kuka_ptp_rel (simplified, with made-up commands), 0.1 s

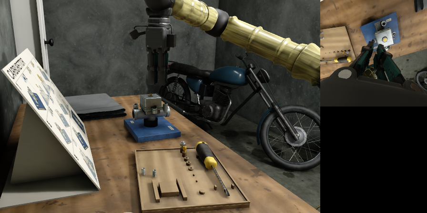R joints 117 47 83 106 111 96 80, 687 -183 1003, 1 0 -100, -35 -94 -1, 12. Torso joints 447. Camera 746 655 1164, -8 -96 -28, -100 8 1

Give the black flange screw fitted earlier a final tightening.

PTP_REL {A1 -0.21, A2 -0.16, A3 -0.84, A4 0.74, A5 -0.21, A6 -1.05, A7 7.51}
